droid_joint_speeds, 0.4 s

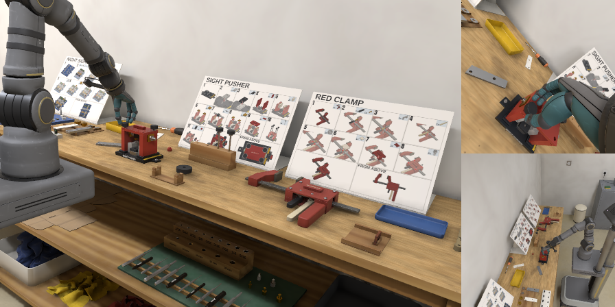R joints -27 0 -10 129 -27 17 37, 447 100 123, -1 -1 -100, 100 5 -1, 28, tips 12 19 104, 20 60 106, 5 60 105. Torso joints 559. Base. Camera -444 -924 422, 80 53 -28, 57 -82 7

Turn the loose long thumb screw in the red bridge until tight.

[0.16, 0.06, -0.12, -0.06, 2.21, 0.13, -2.99, 0.65, 0.000, 0.000, 0.000, 0.000, 0.000, 0.000, 0.000, 0.000, 0.000, 0.000, 0.000, 0.000, 0.000]
